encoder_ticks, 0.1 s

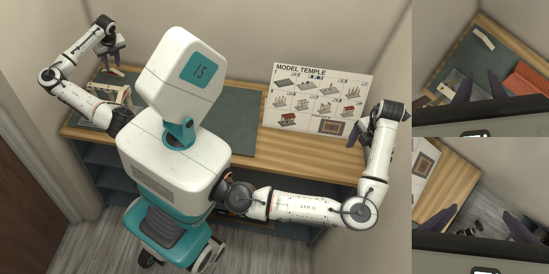R joints 124 70 -98 84 -86 111 -127, 441 -492 1119, 7 -6 -100, -64 -76 0, 128. L joints 47 99 -32 97 84 -99 69, 346 619 1051, 9 24 -97, 94 -35 0, 40. Torso joints 359. Base. Camera -369 -391 2030, 51 34 -79, 57 -82 2
3456,2846,928,3001,1074,3313,603,128,2583,3179,1685,3154,3007,917,2830,40,359,0,0,2048

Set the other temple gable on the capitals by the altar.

3456,2846,928,3001,1074,3313,603,128,2557,3039,1713,3005,2835,900,2900,40,359,0,0,2048
